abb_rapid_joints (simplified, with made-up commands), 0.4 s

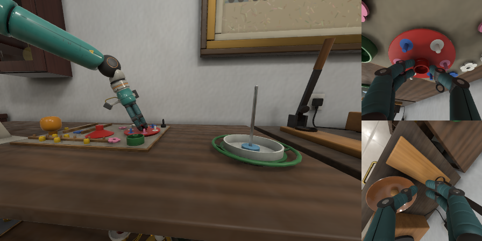R joints 131 66 -100 63 -56 68 134, 694 -243 160, 25 31 -92, 37 85 39, 15, tips 0 -17 145, 12 16 147, -12 16 147. L joints 47 112 -33 104 -62 49 62, 498 431 43, 32 -26 -91, 61 79 -1, 27, tips 0 23 146, 12 -22 147, -12 -21 147. Torso joints 364. Base. Head 31 10. Camera 172 48 143, 84 51 -17, 52 -85 0
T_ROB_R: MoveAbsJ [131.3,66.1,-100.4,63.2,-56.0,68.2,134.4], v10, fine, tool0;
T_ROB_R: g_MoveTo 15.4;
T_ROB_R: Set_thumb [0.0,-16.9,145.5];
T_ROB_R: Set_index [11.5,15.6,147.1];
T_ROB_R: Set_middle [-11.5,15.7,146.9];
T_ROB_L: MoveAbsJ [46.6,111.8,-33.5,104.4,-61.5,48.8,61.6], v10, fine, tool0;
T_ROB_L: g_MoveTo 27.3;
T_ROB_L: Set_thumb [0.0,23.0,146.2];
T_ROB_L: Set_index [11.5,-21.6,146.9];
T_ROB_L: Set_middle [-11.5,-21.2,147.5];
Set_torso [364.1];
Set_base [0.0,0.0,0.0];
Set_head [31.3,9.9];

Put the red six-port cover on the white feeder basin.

T_ROB_R: g_MoveTo 15.3;
T_ROB_R: Set_thumb [0.0,-16.7,145.5];
T_ROB_R: Set_index [11.5,15.7,147.1];
T_ROB_R: Set_middle [-11.5,15.8,146.9];
T_ROB_L: MoveAbsJ [46.6,111.8,-33.6,104.5,-61.8,48.6,61.6], v10, fine, tool0;
T_ROB_L: g_MoveTo 9.2;
T_ROB_L: Set_thumb [0.0,-5.8,132.4];
T_ROB_L: Set_index [11.5,-1.2,139.1];
T_ROB_L: Set_middle [-11.5,0.3,138.7];
Set_base [-0.3,0.1,0.0];
Set_head [31.2,9.9];
